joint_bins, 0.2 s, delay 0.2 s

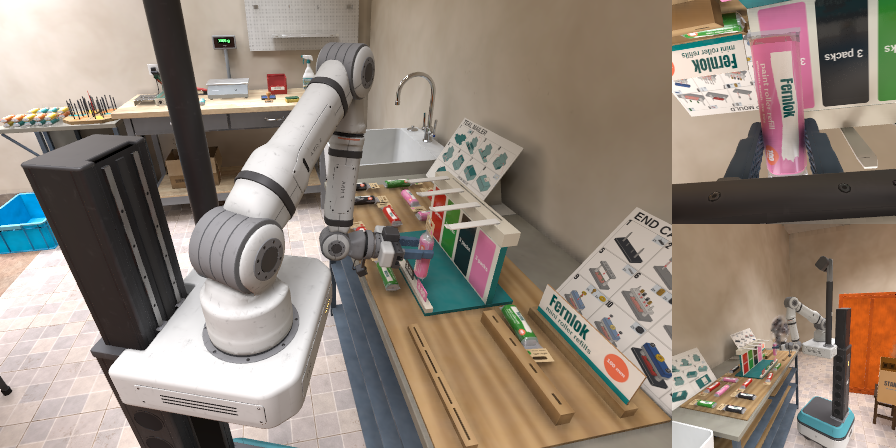R joints -71 53 140 55 -90 14, 371 333 987, 96 25 -14, -25 97 4, 36. Torso joints 606. Base. Camera 289 -429 1491, -15 85 -51, 98 18 -1

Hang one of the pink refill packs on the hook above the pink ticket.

130 129 127 125 127 127 76 128 128 128 128
